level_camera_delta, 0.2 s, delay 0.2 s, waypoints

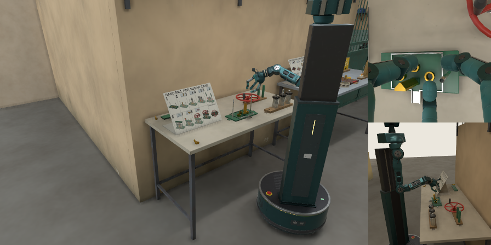R 505 595 1924, -46 84 29, 88 46 8, 32, tips 0 -25 152, 21 12 152, -21 12 153. Base. Camera 797, -1 41 91, 100 3 0

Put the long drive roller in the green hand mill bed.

R575474565535520526501t500500500i501500501m500500500 B500500500
